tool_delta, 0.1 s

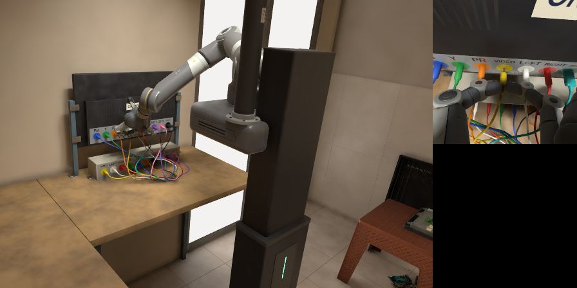R -368 490 1454, -49 71 51, 72 0 69, 3, tips 0 -17 159, 30 126 156, 0 9 161, -30 126 155. Base. Camera 675, 3 33 94, 100 -8 0

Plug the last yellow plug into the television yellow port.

R505500505500500500497t500522485m500467472r500500499 B500500500
